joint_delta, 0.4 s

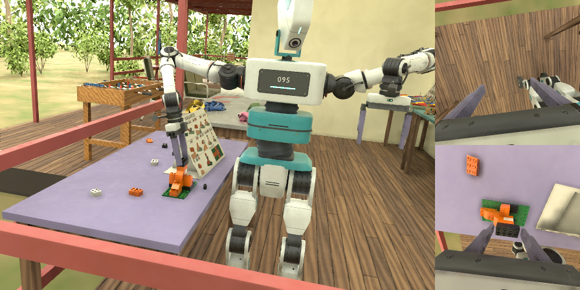R joints 48 109 -80 132 -86 53 109, 226 -384 130, 0 23 -97, -100 1 0, 76. L joints -3 114 12 124 114 -84 36, 329 362 326, 0 0 -100, 0 -100 0, 128. Torso joints 398. Base. Camera 1673 63 618, -94 -19 -26, -22 97 7

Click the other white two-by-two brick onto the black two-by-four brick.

R505510511506512511497496 L501499499500499500500500
